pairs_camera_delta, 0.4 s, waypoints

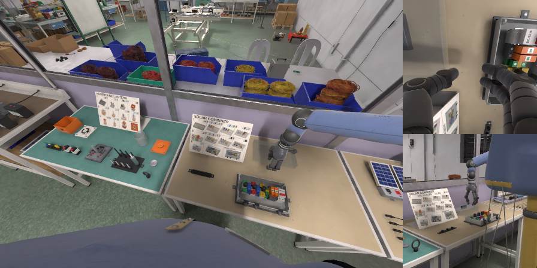R 439 180 854, -2 67 74, -26 72 -65, 43, tips 0 -34 177, 15 33 178, -15 32 178. Base. Camera 906, -1 -64 -77

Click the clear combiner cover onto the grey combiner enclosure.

position x=+105 y=-96 z=+80 rotation rx=+1.9 ry=+0.5 rz=-1.1 grip=+1 thumb thumb_x=+0 thumb_y=+0 thumb_z=+0 index index_x=+0 index_y=+0 index_z=+0 middle middle_x=+0 middle_y=+0 middle_z=+0 | base forward=+0 left=+0 turn_left=+0.0
